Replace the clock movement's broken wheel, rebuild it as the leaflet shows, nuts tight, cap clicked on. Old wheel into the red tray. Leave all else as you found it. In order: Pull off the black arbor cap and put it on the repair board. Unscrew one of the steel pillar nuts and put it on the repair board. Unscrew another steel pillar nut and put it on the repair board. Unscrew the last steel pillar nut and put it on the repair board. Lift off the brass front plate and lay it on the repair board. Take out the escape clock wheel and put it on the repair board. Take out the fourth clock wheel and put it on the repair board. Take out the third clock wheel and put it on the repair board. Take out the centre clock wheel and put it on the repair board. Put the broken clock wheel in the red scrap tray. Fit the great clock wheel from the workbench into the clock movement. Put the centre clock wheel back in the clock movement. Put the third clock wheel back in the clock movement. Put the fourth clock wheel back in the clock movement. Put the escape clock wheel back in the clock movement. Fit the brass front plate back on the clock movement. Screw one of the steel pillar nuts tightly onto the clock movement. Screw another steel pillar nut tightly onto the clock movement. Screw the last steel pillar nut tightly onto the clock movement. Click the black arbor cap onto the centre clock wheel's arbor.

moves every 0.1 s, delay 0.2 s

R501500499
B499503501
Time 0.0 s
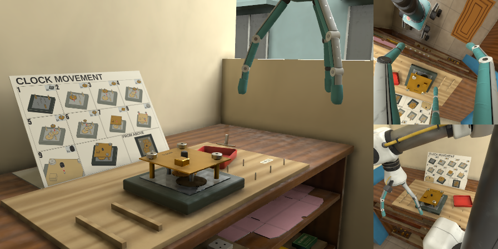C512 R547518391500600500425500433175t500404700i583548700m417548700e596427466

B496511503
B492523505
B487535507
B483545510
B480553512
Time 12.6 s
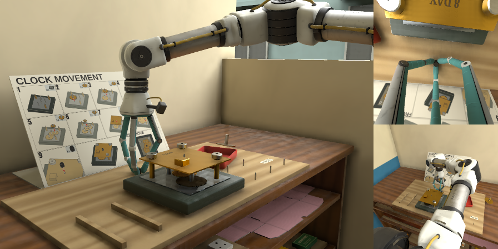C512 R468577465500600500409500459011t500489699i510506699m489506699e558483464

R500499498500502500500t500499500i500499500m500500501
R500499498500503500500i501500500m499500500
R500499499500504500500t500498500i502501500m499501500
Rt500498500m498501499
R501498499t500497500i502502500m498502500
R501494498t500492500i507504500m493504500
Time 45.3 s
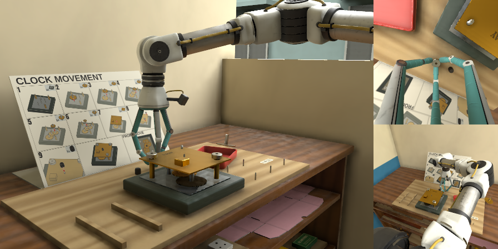C512 R478576475500600500430500429019t500484699i515508700m487508700e568483472

hold
R500499498
hold
hold
R500499498500501500500t500503499i495497498m504499499
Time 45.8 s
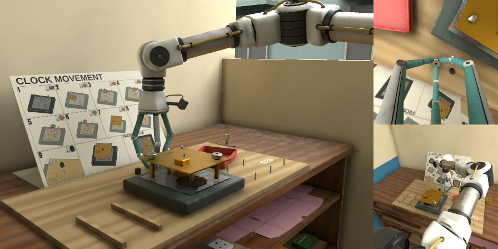C512 R478577475500600500429500430019t500484699i514509699m487508699e568483472

R500499499500502500500t500501500i500500501m501500500
R500499499500503500500t500499500i501500500m499500500
R500499499500504500500t500498500i501501500m498501500
R500498498t500497500i501501499m498501500
R501496498t500497500i502501500m497502500
R501491498t500495500i504502500m495503500
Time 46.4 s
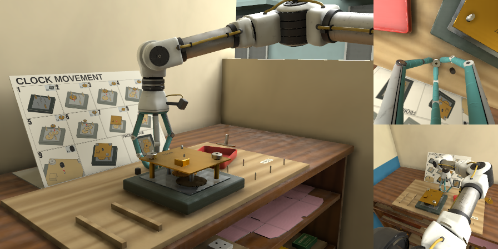C512 R478577475500600500426500432023t500482699i516510700m485509700e568483472

R501484499501503500500i503501500
R500473499500517500500t500497500
R500464498500533500500i501500500e500478495
R500459496500545500500
R501458494500549500500
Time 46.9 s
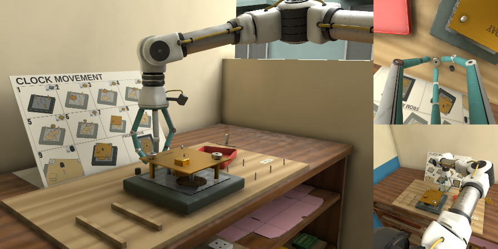C512 R478571475500600500420500440034t500477700i520512699m480512700e569480471

R501462489500547500500
R501466485500545500500e498476491
R501471479500543499500
R501476474500543499500
R502482468500544500500
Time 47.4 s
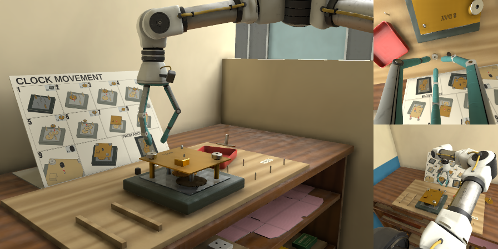C512 R478556472499600500400499501034t500477700i520512699m480512700e570468468

R503487464500547500500e498479489
R503491458500551500500e497477486
R503495454500556500500e494475482
R503498451500559500500e494475480
R503500450499560500500e492475477
